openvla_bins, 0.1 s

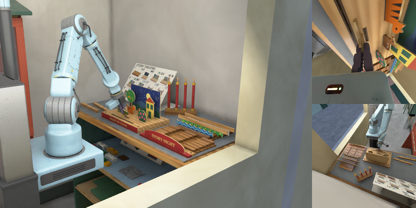R -178 34 1722, 28 83 49, 71 -52 48, 3. Camera 603, 1 -96 -28

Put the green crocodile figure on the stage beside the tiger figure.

128 128 128 128 128 128 0
